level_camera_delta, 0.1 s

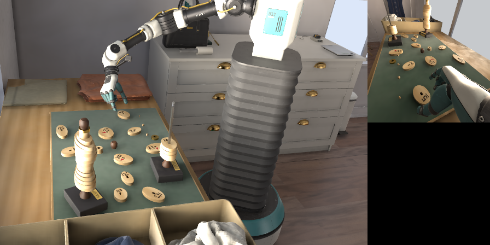R -198 759 1514, 48 86 -18, -37 0 -93, 54, tips 15 0 125, 15 94 125, 7 43 74, -10 40 66, -21 40 59. Base. Camera 822, 5 47 88, 99 -11 0

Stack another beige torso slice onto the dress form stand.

R511516496500500500494t500503500i500494500m500500499r500500500l500500499 B500500500
